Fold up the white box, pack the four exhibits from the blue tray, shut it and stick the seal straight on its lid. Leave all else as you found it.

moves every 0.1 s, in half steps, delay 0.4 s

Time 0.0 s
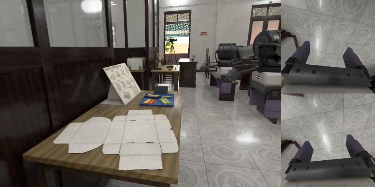C514 R599551454500600500522500597094e640514524 L588545367500600500522500597094e602507287

hold
R500496500 L500496500
R500484500e500484500 L500484500e500484500
R500470500e500468500 L500470500e500468500
R500456500e500458500 L499456501e500458500
R500448500e499454501 L500448500e499454501
R500450500e497454500 L500450500e500454500
R500458500e500458500 L500458500e500458500
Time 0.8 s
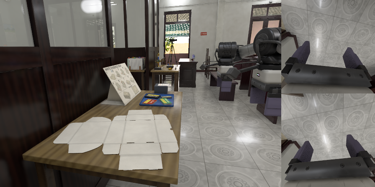C514 R599547454500600500522500597094e640510524 L589541367500600500522500597094e602503287

R500460500e500460500 L500460500e500460500
R500460500e500460500 L500460500e500460500
R500460500e500460500 L500460500e500460500
R500460500e500460500 L500460500e500460500
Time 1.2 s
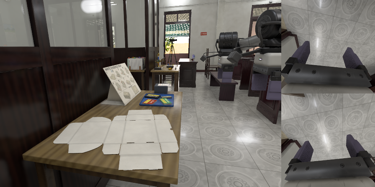C514 R599537454500600500522500597094e640501524 L588530367500600500522500597094e601494287

R500462500e500462500 L500462500e501462499
R500466500e501462499 L500468500e501462499
R500478500e503470500 L500480500e501470499
L500492500
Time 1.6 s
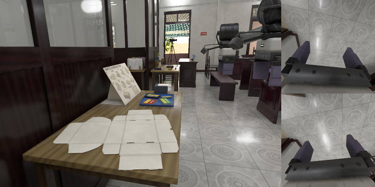C514 R599528454500600500522500597094e640492524 L588521367500600500522500597094e601485287

hold
hold
hold
hold
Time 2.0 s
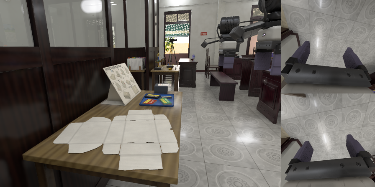C514 R599523454500600500522500597094e640486524 L588517367500600500522500597094e602479287

B501500500
B506500500
B516500500
B526500500
B536499500
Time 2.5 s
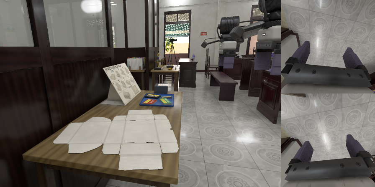C514 R599523454500600500522500597094e640486524 L588517367500600500522500597094e601479287

L497498500 B544499500
B551500500
B557500500
B562499500
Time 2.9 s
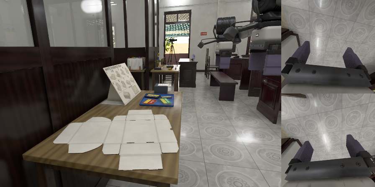C514 R592523456500600500522500597094e630486527 L581517369500600500522500597094e591479290

B565499500
B567500500
B567499500
B567499500
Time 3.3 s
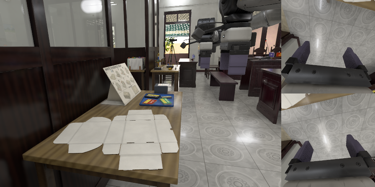C514 R569523461500600500522500597094e606486532 L558517374500600500522500597094e568479295

B565500500
B561499500
B555499500
B548500500
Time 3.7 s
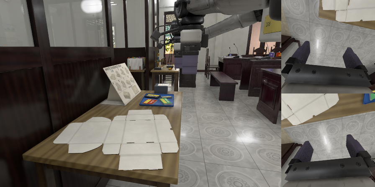C514 R540523468500600500522500597094e578486539 L529517381500600500522500597094e539479302

B541500500
B533499500
B524499500
B513500500
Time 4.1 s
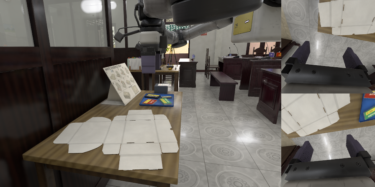C514 R515523475500600500522500597094e554486545 L504517388500600500522500597094e515479308

hold
hold
hold
hold
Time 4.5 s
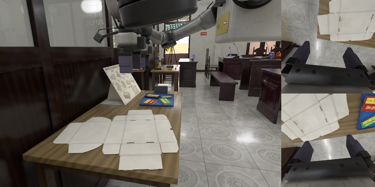C514 R502523478500600500522500597094e543486547 L491516391500600500522500597094e504479310

hold
hold
R480544511500496500460 L487548498500496500460
R458588523500492500460 L473596498500492500460
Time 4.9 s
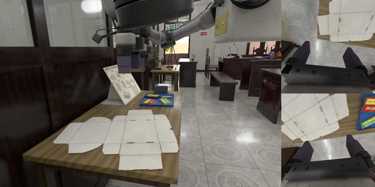C514 R502523478500600500522500597094e543486547 L491517391500600500522500597094e504479310

R451606527500490500460 L472616496500490500460
R450604528500488500460 L470614495500488500500
R450606528500488500460 L469616496500490500460
R450604528500490503460 L469614496501490501460e508540517
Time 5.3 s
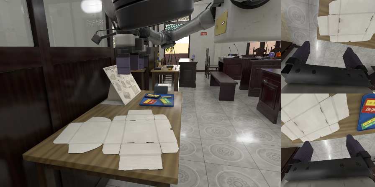C514 R499529479500600500520500598094e544490547 L489523390500600500520500598094e506483311

R450604528500490503460 L470614495500490503460
R450606528500490503460e487530466 L469614496499490501460
R451604527501488501460 L469616496500490500460
R450602528501488501463 L469614496501490501460
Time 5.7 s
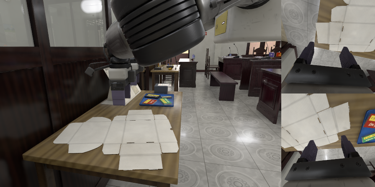C514 R488552485501600500512500599059e544497542 L482548390501600500513500599063e508493313

R448606527499490501500 L470616495501490501500
R454598524499490501500 L472606496500490500500
R471558516 L483566499
R490518507 L494522500500498503500
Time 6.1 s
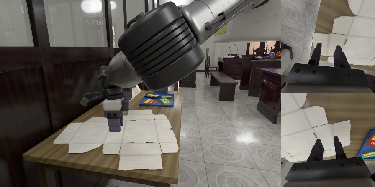C514 R477575491501600500504500600023e541504533 L476573389501600500505500600027e509503320

Le496496498
hold
hold
R497500500
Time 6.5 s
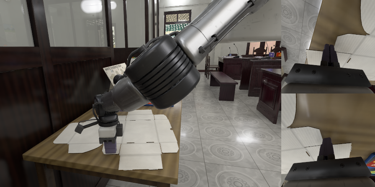C514 R470591495501600499499501600000e538509524 L471591388501600500499500600000e511510326

hold
R500508497 L501508501
R501522499 L501522504
R501530499 L503530506
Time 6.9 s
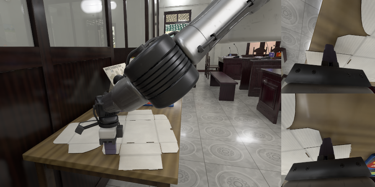C514 R470591496500600500499500600000e538510524 L471591388500600500499500600000e510509326

R503526497 L504526507
R502518496 L501518504
hold
hold
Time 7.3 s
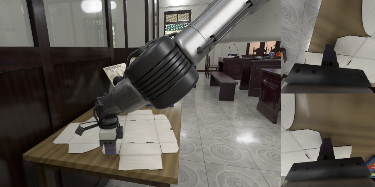C514 R470594495500600500499500600000e538511521 L471594389500600500499500600000e510511327

hold
R502502496 L500502503
R503500494 L501500504
R506500489 L505500509
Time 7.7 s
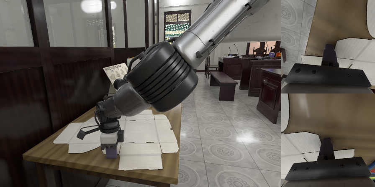C514 R470596495500600500499500600000e538512520 L472597389500600500499500600000e511512328

R510500488 L508500514
R520500492500504500500e508496514 L508500512500502500500
R530500500500506500500 L507500504500506500500
R544500497500510500500 L506500503501512499500
R557500496500514500500 L506500503501516499500
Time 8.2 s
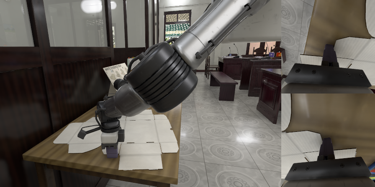C514 R471596493500600500499500600000e538513521 L472597391500600500499500600000e510512329

R562500496499516499500 L507500504500516500500
R562500496499516499500 L507500507500516500500
R562500496500516500500 L505500509500516500500
R561500495499516501500 L508500509501516499500
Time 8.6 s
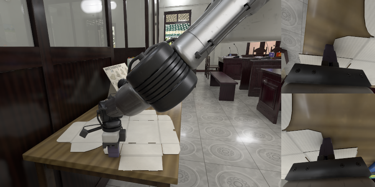C514 R480596493500600501506499600000e544513528 L474597391500600500507500600000e510512329

R550500495497512500500e527500526 L507500507501512499500
R536500494499508499500 L505500506501510501500
R517500495
R506500497 L501500504501502499500
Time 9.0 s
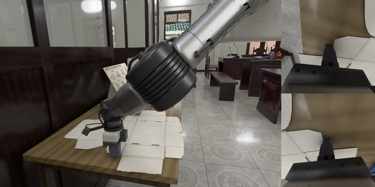C514 R493596492500600501518500598000e553514536 L475597392500600499518501598000e510512329

hold
hold
R496500498500496500500 L498502504500506500500
R493500496499490501500 L497500506501510501500
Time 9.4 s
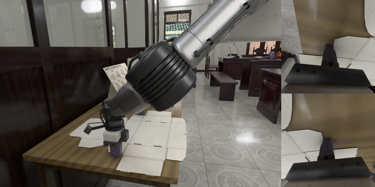C514 R498596492500600500522500598000e555514538 L475597392500600500522500597000e510512329

R492494494494492511500 L496494507510508507500
R493486493489496521500 L497486508519504515500
R498476489482500525500 L504476510528500515500
R499470484474502525500 L505470514534498510500
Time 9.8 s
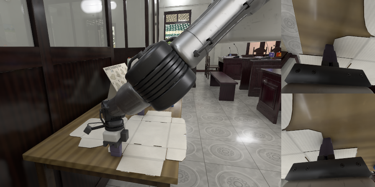C514 R498596492500600500519500598000e555514538 L475597392500600499526501597000e510512329

R496472481473506517500 L505472517531494504500e515488467
R496478481476510509500 L505478520526490498500
R495480480479512506500 L505480520524488497500
R496482479477510505500 L506482521523488495500
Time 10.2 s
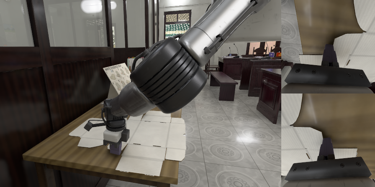C514 R497592491484598489518514597000e562513544 L475592393490598517526486596000e514510321

R494480467470506506500 L510480531529494492500
R492480456466500505500 L511478544533500491500
R487484454476492501500 L510482546523508489500
R486490453487486495500 L510490548510514490500
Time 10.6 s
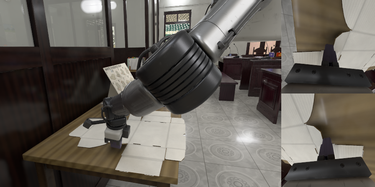C514 R497587488477594475525531592000e566512547 L475587396490594532517470594000e516509317

R486498453493488493500e463502475 L507498548502512490500
R489506456496492490500 L508506544498508489500
R491512459498492489500 L511512544498508489500
R491518459499494487500 L511518541498506489500
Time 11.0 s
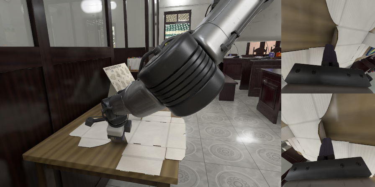C514 R495584480477588458522546586000e566513546 L478584404498588547518454587000e516509317

R491522462503496492500 L509524538495504494500
R493526466507498496500 L507526534492502500500e486512541
R494528470511500498500 L508528529489500502500
R495528474517502498500 L506528524484498504500
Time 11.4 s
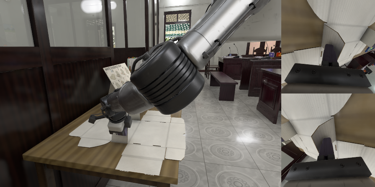C514 R492586469489588454520547586000e557515538 L480586415509588546520453586000e512513328

R496524481519500496500 L505524520481500504500
R498518489516500496500 L504518513483500505500
R499510496510500499500 L500508506490500504500
L501504501497500500500
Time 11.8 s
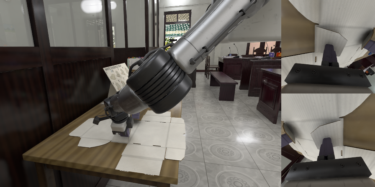C514 R491592462491592462521539590000e551518530 L482592422509592538520461590000e509516337

R502504496
hold
R503498503500500500500 L500498497
R505468531 L491468473500500500500
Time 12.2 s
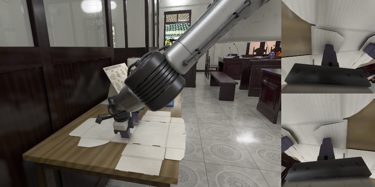C514 R490594461493595470521531593000e549519527 L482594423506595530521469593000e508516341

R509438565501500499500 L482438440497500500500
R524444593509502497500e530452579 L485444408491498503500
R548474601513502496500e544458576 L502472391487498504500
R581500583514502495500e557474567 L539500392484498501500
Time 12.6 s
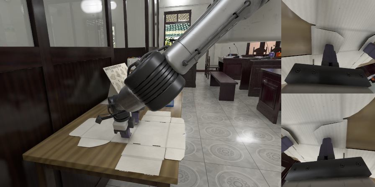C514 R491593462493595470521531593000e549519527 L482593423507595530521469593000e508516341

R606512557514502495500e565488555 L572514408484498501500
R618518529516504496500e562498540 L593518427484498504500
R619520510516504496500 L603518440484496504500
R619520496516502496500 L608520451484496501500e538502462
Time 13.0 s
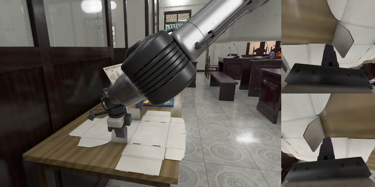C514 R498584481494597477523524594000e555510542 L480584402504597523521477595000e509508325

R619520490516502496500 L612520459484498501500e536506472
R619520487514502495500 L613520463484498504500e540514476
R611518487514502495500 L604518465486498502500e539516480
R568510491 L564510478490498501500
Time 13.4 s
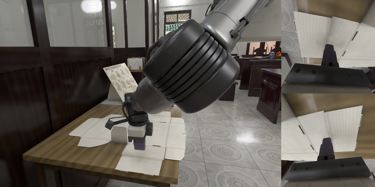C514 R527588486497599490526510596000e572510552 L504588386502599510519490598000e520506310

R521504496 L520504492
L496500501
hold
R500502500 L501502499
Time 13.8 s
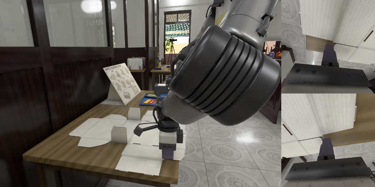C514 R549592483500600499527501596000e580514552 L525592378500600500517500598000e527509305

R497514500 L500516503
R493526501 L497526506
R493524498 L497524508
R495516494 L500516508
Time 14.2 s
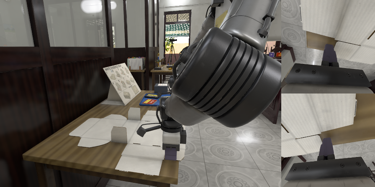C514 R549592484500600499527501596000e581514552 L525592378500600500517500599000e528509306

R495508486 L502508514
R495500483 L502500517501500499500
R496494487493500493500 L502494514505500490500
R499486493484500485500 L500486508509500481500
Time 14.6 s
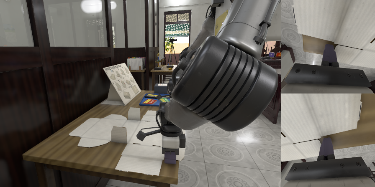C514 R547596483500600499527501596000e580516550 L524596380500600500517500599000e528512308

R496476490472498485500 L500476511519500477500
R496470487466496490500 L502470514528502477500
R496470481468494497500 L505472517527508483500
R496476479473490501500 L505476520526512490500
